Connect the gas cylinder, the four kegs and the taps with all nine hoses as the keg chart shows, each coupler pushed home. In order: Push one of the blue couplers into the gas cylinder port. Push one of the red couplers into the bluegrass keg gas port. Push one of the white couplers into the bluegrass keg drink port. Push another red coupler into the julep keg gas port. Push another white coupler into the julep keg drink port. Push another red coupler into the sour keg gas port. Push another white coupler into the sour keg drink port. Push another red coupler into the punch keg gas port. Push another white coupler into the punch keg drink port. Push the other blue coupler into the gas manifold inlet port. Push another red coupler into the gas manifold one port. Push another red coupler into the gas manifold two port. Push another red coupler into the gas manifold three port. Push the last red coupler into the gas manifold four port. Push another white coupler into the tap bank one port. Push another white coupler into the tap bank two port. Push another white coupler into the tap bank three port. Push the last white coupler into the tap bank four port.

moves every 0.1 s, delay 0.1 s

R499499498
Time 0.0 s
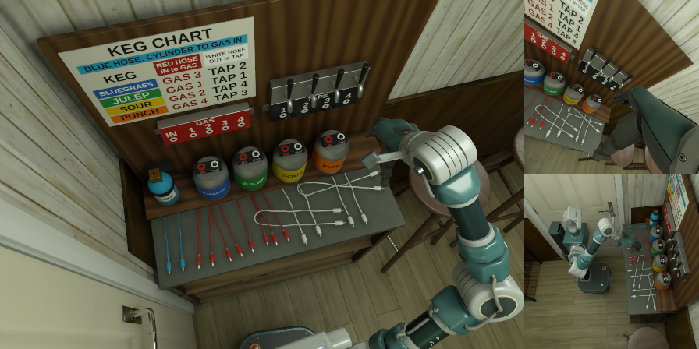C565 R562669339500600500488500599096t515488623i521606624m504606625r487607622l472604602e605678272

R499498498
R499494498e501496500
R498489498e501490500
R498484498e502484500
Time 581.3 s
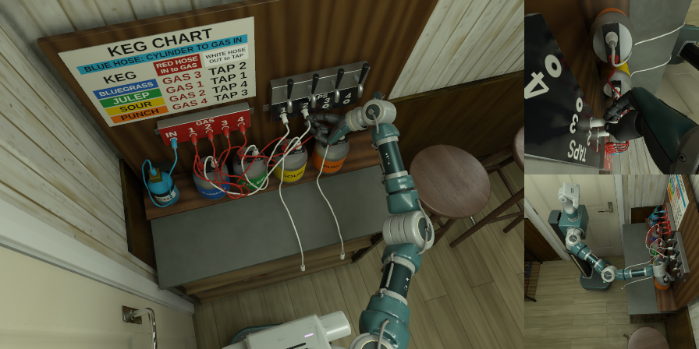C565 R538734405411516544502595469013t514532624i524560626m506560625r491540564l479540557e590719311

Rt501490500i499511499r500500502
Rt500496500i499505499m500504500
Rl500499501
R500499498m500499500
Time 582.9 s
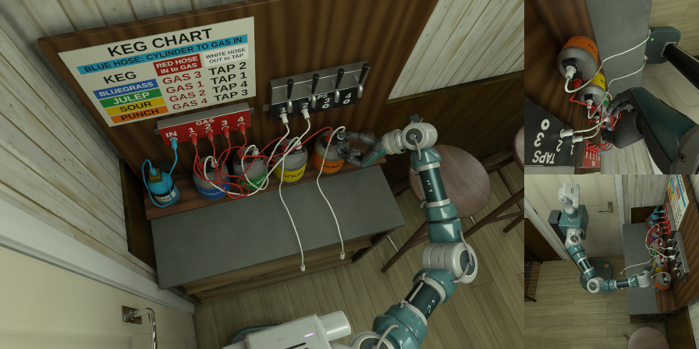C565 R563732378414520547499591459032t515523624i523570625m506570625r491540566l478539559e618721286

R520511449486506501500
R519512449486506501500
R518513449485506502500
R518513449485506502500
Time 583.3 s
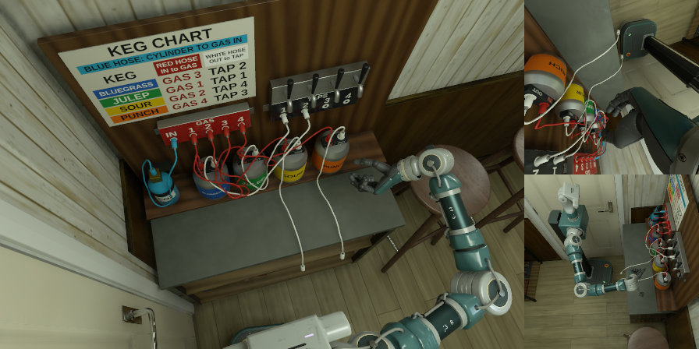C565 R572738355418529550492580440032t515523624i523570625m506570625r491540566l478539559e629715267

R517515449484507502500
R517517450484507501500
R517520452484507501500
R517523454484508502500
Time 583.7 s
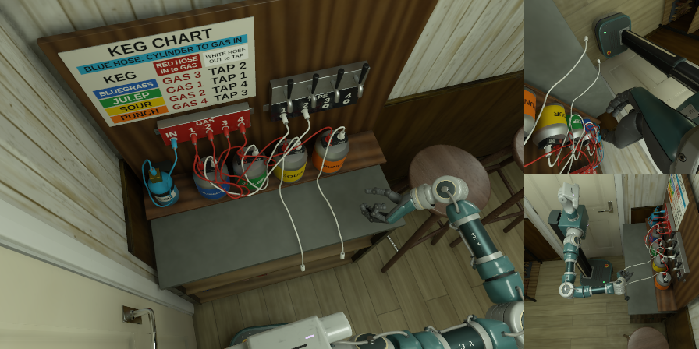C565 R578744337422537551484567427032t515523624i523570625m506570625r491540566l478539559e636699250

R516527456483509502500
R516530460483509502500
R514534465483509502500
R513538470483510502500
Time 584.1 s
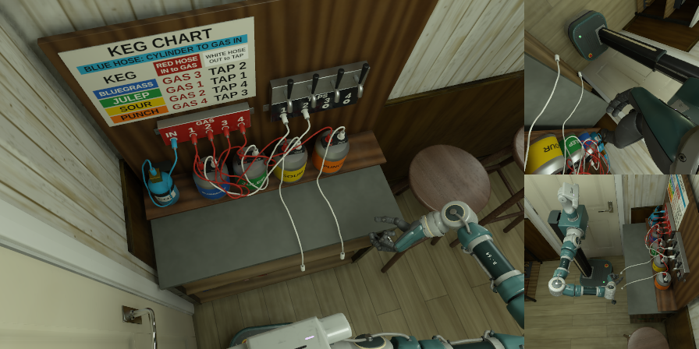C565 R586758319428548551471545416032t515523624i523570625m506570625r491540566l478539559e635686243

R511543475484510502500
R509546481484510502500
R507549487484511502500
R506551492485511502500
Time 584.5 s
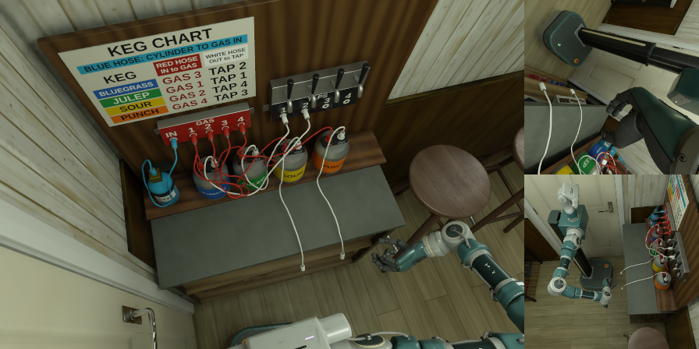C565 R590774311433555549458526413032t515523624i523570625m506570625r491540566l478539559e636691246

R504553497486511502500
R502554500486511502500
R499554503486511501500
R497553504487511501500
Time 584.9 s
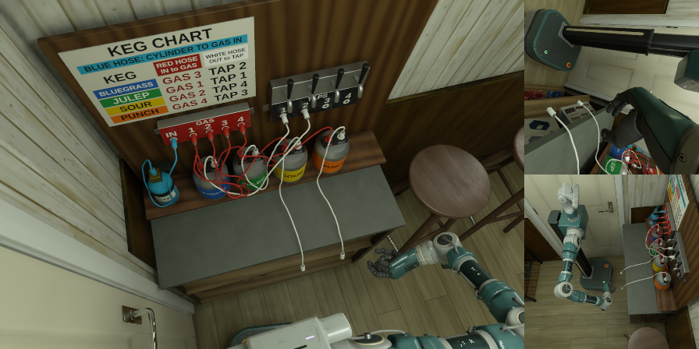C565 R592796310438563547444507417032t515523624i523570625m506570625r491540566l478539559e635709251

R494552506487510501500
R492552507488510501500e483550517
R488550511490509501500e479548519
R485546513491508501500e476544519
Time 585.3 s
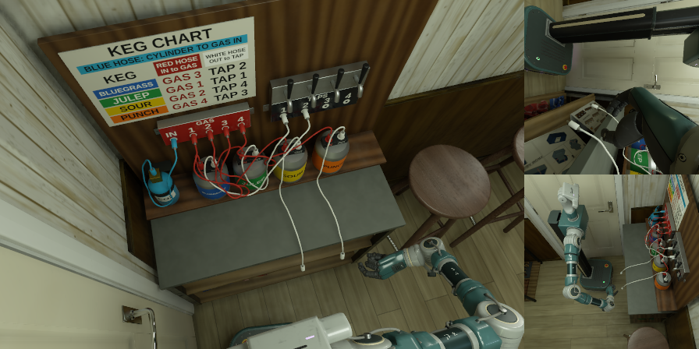C565 R589821314443570543432490428032t515523624i523570625m506570625r491540566l478539559e628729258

R483537512493506501500
R485526510496504500500
R491513505498502499500
R496504501
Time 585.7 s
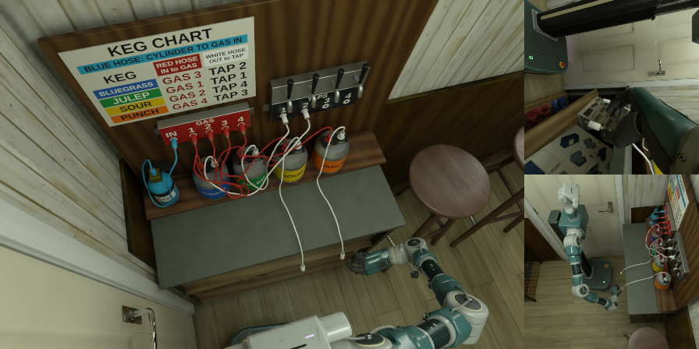C565 R584833318445572541428483433032t515523624i523570625m506570625r491540566l478539559e621741263

hold
hold
hold
hold
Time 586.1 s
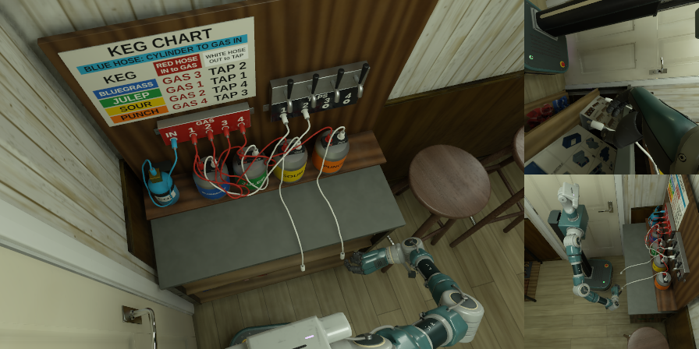C565 R584833318445573541428484433032t515523624i523570625m506570625r491540566l478539559e621741263

R500499500
R500499501
hold
hold
hold
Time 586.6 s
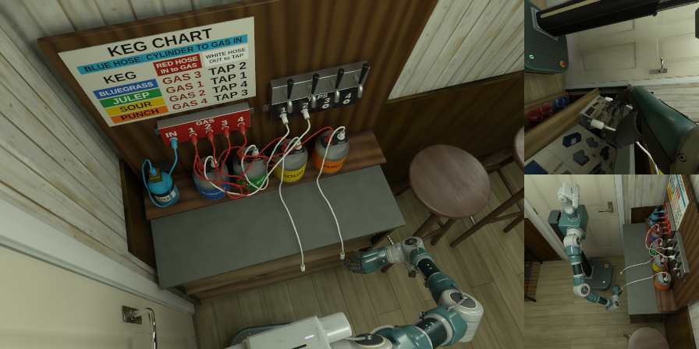C565 R584833319445573541428484433032t515523624i523570625m506570625r491540566l478539559e621741263

R495505502
R490512506499499499500
R486516508498499498500
R486515508
R488514507
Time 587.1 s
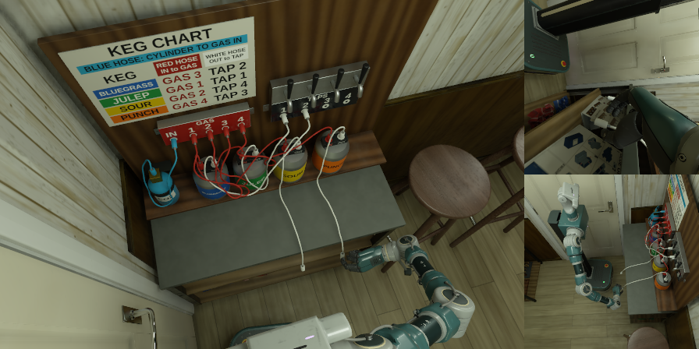C565 R580839322446574540428484433032t515523624i523570625m506570625r491540566l478539559e615746268

R490511505500500499500
R494506503
hold
hold
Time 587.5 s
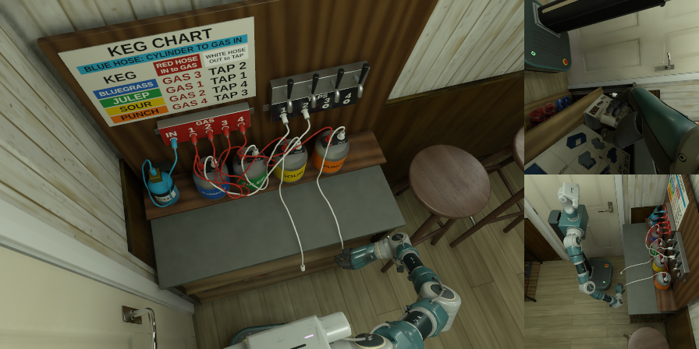C565 R577842324447575539428484433032t515523624i523570625m506570625r491540566l478539559e612749270

hold
R500501498t500505500i500495500m500495500
hold
R499501498t500505500i500495500m500495500
Rt500504500i500495500m500495500
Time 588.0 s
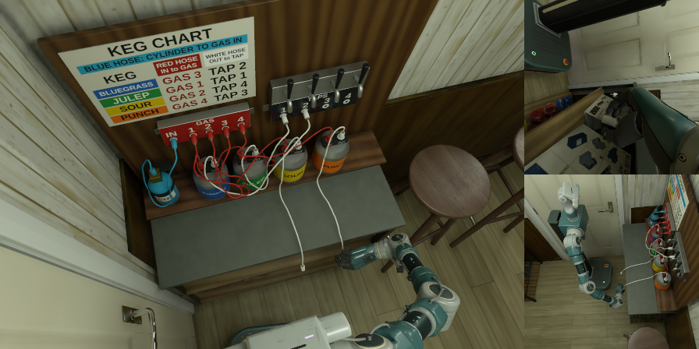C565 R577843324447575539428484433023t515527624i523565625m506565625r491540566l478539559e612750270

Rt500504500i500495500m500495500
Rt500504500i500495500m500495500
Rt500504500i500495500m500495500
Rt500504500i500495500m500495500
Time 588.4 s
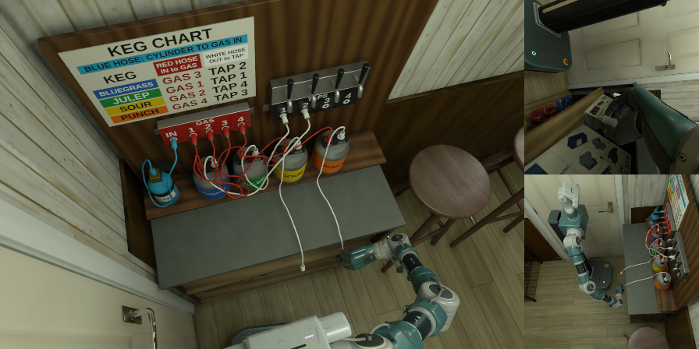C565 R577843323447575540428484433014t515531624i523560626m506560625r491540566l478539559e612750270

Rt500499500i500500499m500495500
Rt500502499i500498499m500499499
Rt501508498i500496499m500498499
Rt501514496i499494499m500497498r500500497l501500497
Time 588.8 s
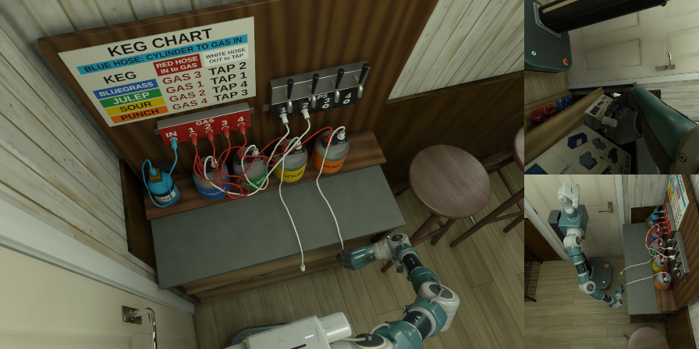C565 R577843323447575540428484433012t515531625i524559625m506556625r491540566l478539559e612750270

Rt501515496i499492498m500495498
Ri498492497m499494497
Rr499500497l501501498
Rt502513496l501501498
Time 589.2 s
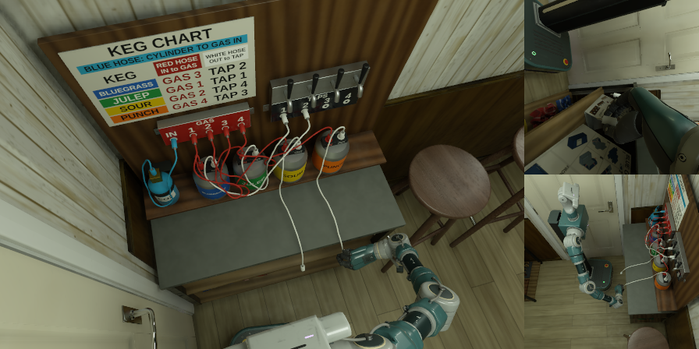C565 R577843323447575540428484433009t514533624i524558626m506557625r491540563l479539557e612750270

R499497498t503515495i498491497m500493497r500500497l500500498
R499488498t503518494i498489496m500492496r500500497l500500498
R500477497l500500498
R500464497t502518494r500501497l500501498
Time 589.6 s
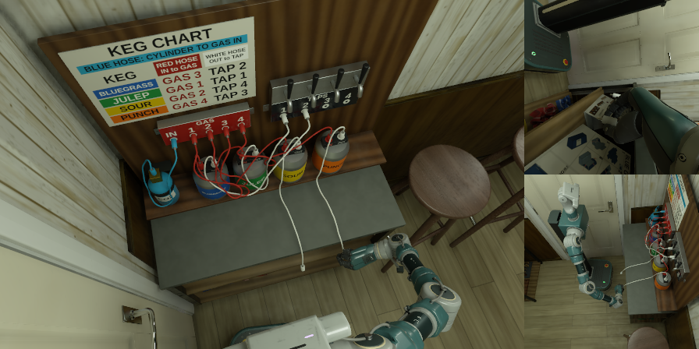C565 R577839323447575540428484433009t515534624i524558626m506556625r490540559l479540553e616746268

R500455496l500501498
R500450496501499500500t502516495i498490497m500494498
R500449497503498500500t503517494i498489496m499493497r500501499l500501499
R499448498506496499500t503518494l500501499
